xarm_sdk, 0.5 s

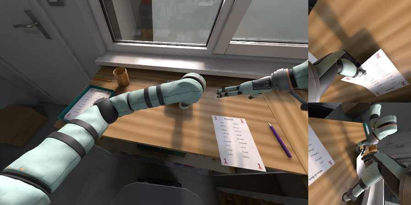R 524 -269 129, 37 -1 -93, 2 100 0, 81, tips 13 -19 99, 18 98 99, 3 98 100. L 567 -79 51, 87 -2 -50, 49 19 85, 0, tips 12 -33 105, 14 -45 106, 5 -37 58. Base. Head 6 36. Camera 236 7 450, 59 9 -80, 10 -99 -3
right.set_servo_cartesian([523.9, -269.0, 128.9, -180.0, 21.7, 178.8])
right.set_gripper_position(850)
right.move_thumb(13.1, -18.8, 98.9)
right.move_index(18.1, 97.6, 99.2)
right.move_middle(3.4, 98.5, 99.9)
left.set_servo_cartesian([566.9, -79.4, 50.7, 120.2, 10.2, 94.9])
left.set_gripper_position(0)
left.move_thumb(12.5, -33.1, 105.3)
left.move_index(13.7, -44.7, 105.7)
left.move_middle(5.4, -37.0, 58.0)
base.move(0.0, 0.0, 0.0)
head.move(6.1, 36.0)

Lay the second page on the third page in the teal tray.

right.set_servo_cartesian([524.7, -269.7, 128.6, -179.5, 22.1, 178.9])
right.move_thumb(12.9, -18.8, 99.1)
right.move_index(18.0, 97.6, 99.4)
left.set_servo_cartesian([567.9, -79.6, 64.6, 120.2, 10.1, 94.8])
left.move_thumb(13.4, -40.8, 103.4)
left.move_index(14.9, -37.1, 103.4)
left.move_middle(5.4, -37.0, 57.6)
base.move(-0.1, 0.1, 0.0)
